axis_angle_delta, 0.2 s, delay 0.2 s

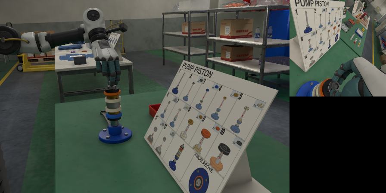R 581 -463 1007, 0 0 -100, 3 -100 0, 16, tips 15 31 124, 24 62 124, 6 62 125, -10 40 66, -22 39 59. Base. Camera 333 -1316 1209, 38 88 -29, 91 -40 -4

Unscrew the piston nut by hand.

position: -0.1 -0.2 -0.1; rotation: 0.01 0.01 1.00 42.5; gripper: 0.0; thumb: 0.2 2.7 -1.1; index: -0.2 -1.2 -0.4; middle: -0.1 -1.2 -0.6; ring: 0.0 0.0 -0.5; little: 0.1 0.0 -0.3
base: 0.0 0.0 0.0
